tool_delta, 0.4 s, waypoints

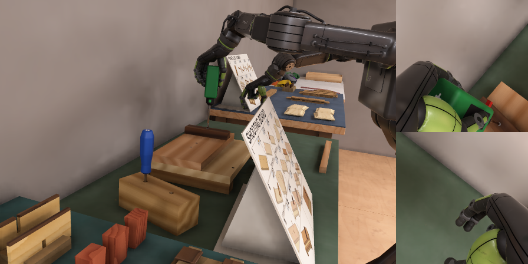R 244 266 1435, 0 100 1, -92 0 39, 47, tips 15 16 124, 24 77 125, 6 78 125, -10 40 67, -21 39 60. L 55 152 1200, 1 100 -1, 78 -1 -62, 29, tips 34 -26 122, 17 -74 125, 4 -67 124, -12 -60 119, -28 -66 109. Base. Camera 408, 2 26 97, 100 -7 0

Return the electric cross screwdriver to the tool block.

R500502501500500500501t500499500i500500500m500500500l500500500 L462517476498501503490t486478494i503518497m500504500r500497502l500500500 B500500500
